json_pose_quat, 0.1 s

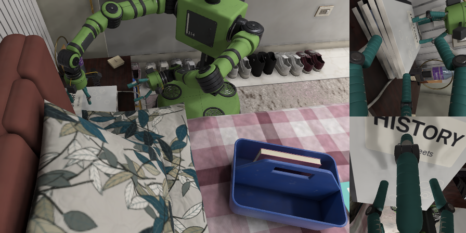R 627 -287 99, 0 0 -100, -1 -100 0, 80. L 471 -130 118, 84 -51 -19, 23 3 97, 80. Camera 1043 480 1016, -51 -32 -80, -58 81 5
{"right": {"position": [0.627, -0.287, 0.099], "rotation": [0.001, -1.000, 0.004, 0.001], "gripper": 0.080}, "left": {"position": [0.471, -0.130, 0.118], "rotation": [0.575, 0.642, 0.426, 0.273], "gripper": 0.080}}

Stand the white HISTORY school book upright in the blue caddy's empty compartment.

{"right": {"rotation": [0.000, -1.000, 0.004, 0.000]}, "left": {"position": [0.499, -0.144, 0.070], "rotation": [0.588, 0.590, 0.401, 0.382]}}
